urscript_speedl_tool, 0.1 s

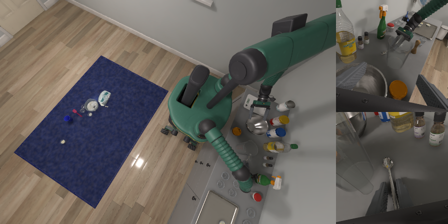R 743 1195 -94, 52 62 59, 72 6 -70, 20. L 776 992 261, -7 53 -84, -100 1 9, 110. Base. Camera 2012, 4 95 29, 100 -4 0

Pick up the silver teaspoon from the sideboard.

speedl(in_tool([0.000, 0.000, 0.000, 0.00, 0.00, 0.00]), a=5) # right
rq_move(254) # right
speedl(in_tool([0.000, 0.000, 0.000, 0.00, 0.00, 0.00]), a=5) # left
rq_move(0) # left
set_base([0.000, 0.000, 0.00])
